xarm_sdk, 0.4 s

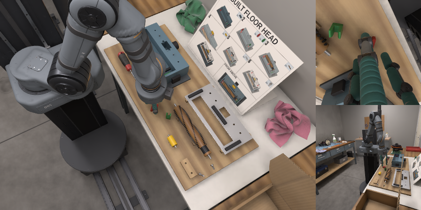R 277 317 64, -10 9 -99, 16 -98 -11, 47. Base. Camera 652 127 894, -39 22 -89, 49 87 0
arm.set_servo_cartesian([276.9, 316.9, 63.7, -173.8, 4.8, 10.0])
arm.set_gripper_position(311)
base.move(0.0, 0.0, 0.0)

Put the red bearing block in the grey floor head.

arm.set_servo_cartesian([279.4, 314.3, 66.5, -154.1, 10.6, 24.9])
base.move(-0.1, 0.0, 0.0)
